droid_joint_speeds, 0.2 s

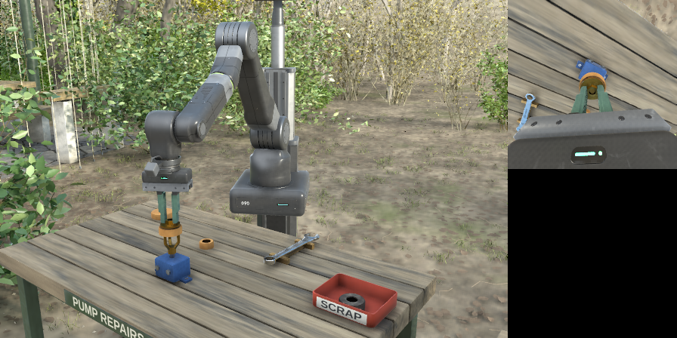R joints 10 51 63 0 66 168, 652 -168 156, 0 0 -100, 5 -100 0, 18. Torso joints 481. Base. Camera 1723 226 570, -95 -16 -25, -17 99 -1

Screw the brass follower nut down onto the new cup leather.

[0.01, 0.00, -0.01, 0.02, 0.02, -0.01, 0.73, 0.000, 0.000, 0.000, 0.00]
